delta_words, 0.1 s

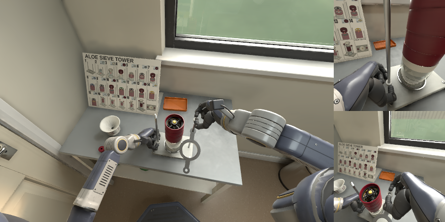R 101 439 305, -56 82 10, 18 0 98, 5, tips 18 32 106, 19 60 108, 6 44 65, -10 42 58, -21 41 53. L -39 672 330, 57 82 -10, -17 0 -98, 9, tips 18 -30 106, 18 -64 108, 6 -44 74, -10 -40 66, -21 -39 60. Base. Head -5 52. Camera 683, 0 78 62, 100 0 0

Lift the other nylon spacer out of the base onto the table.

R right 2 up 10 close 4t500502499i500496498m500500500r500500500l501500500 L down 1 close 3t499498500i500504500m500500500r500500500l500500500 B500500500
